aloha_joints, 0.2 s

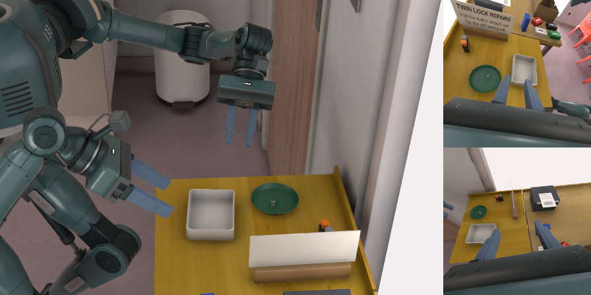R joints 58 47 -26 118 -117 86 12, 528 -206 208, 72 35 -60, 52 -84 13, 68. L joints 61 37 -42 95 -87 75 -23, 531 87 124, 19 -75 -63, -94 -32 10, 28. Torso joints 250. Base. Camera 954 -911 920, -33 73 -60, 91 42 1
[1.068, 0.650, -0.729, 1.654, -1.510, 1.316, -0.405, 0.26, 1.020, 0.823, -0.456, 2.052, -2.050, 1.498, 0.213, 0.62, 0.250, 0.000, 0.000, 0.000]

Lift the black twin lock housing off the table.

[1.108, 0.632, -0.775, 1.653, -1.611, 1.302, -0.278, 0.26, 1.049, 0.695, -0.548, 1.930, -2.138, 1.438, 0.197, 0.62, 0.250, 0.000, 0.000, 0.000]
